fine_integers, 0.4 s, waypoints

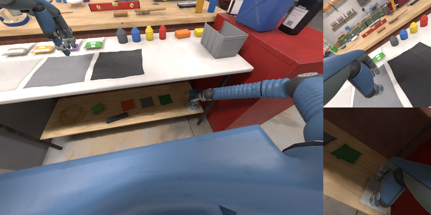R 681 -430 324, 0 0 -100, 100 -5 0, 76, tips 26 24 198, 37 126 200, 7 126 200, -22 126 194. L 718 332 917, 0 0 -100, -100 0 0, 48, tips 27 -38 198, 37 -111 199, 7 -112 199, -22 -113 194. Camera 90 -16 1171, 57 -11 -81, -19 -98 0
68086,-42967,32364,22733,21679,-44,7615,2626,2375,19816,3727,12566,20001,701,12594,19994,-2243,12632,19389,71844,33157,91658,22192,-22237,-6,4850,2666,-3751,19772,3664,-11146,19939,749,-11236,19932,-2164,-11303,19358

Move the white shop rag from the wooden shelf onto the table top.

68123,-43189,30043,22700,21645,35,7649,2651,2392,19811,3721,12566,20004,705,12600,19990,-2240,12650,19392,71839,33155,91658,22200,-22228,-27,4851,2679,-3743,19768,3662,-11153,19936,746,-11184,19953,-2168,-11296,19363
